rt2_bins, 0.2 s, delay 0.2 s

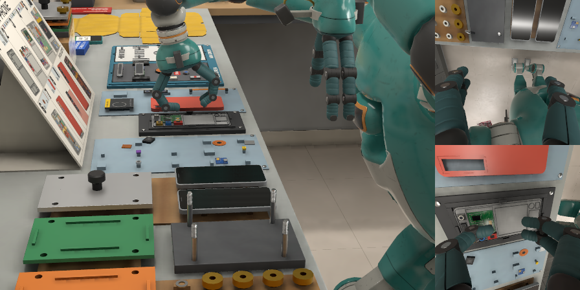R 459 -209 28, -22 1 -97, -97 2 22, 42, tips 0 -30 130, 12 29 131, -12 29 131. L 293 228 200, 0 0 -100, 0 -100 0, 126, tips 0 75 145, 12 -74 147, -12 -74 147. Base. Camera 561 1205 526, -10 -92 -38, -99 11 1

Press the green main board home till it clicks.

0 124 127 126 128 132 128 171 128 128 128 128 128 128 128 128 128 128 128 128 128 128 128 0 128 128 128 128 128 128 128 128 128 128 128 128
